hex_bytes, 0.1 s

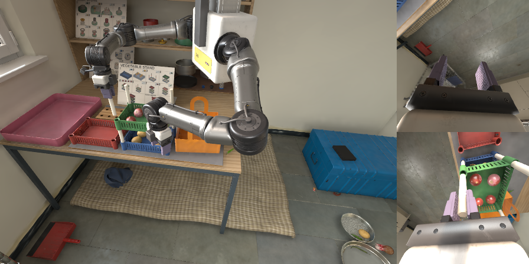R -391 452 804, 0 100 1, 12 -1 99, 17. L -131 554 579, 0 100 0, 68 0 -74, 61. Base. Camera 813, 2 63 77, 100 -4 0

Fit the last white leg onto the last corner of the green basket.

802801814800800800E7C80080080080080080058A800800800
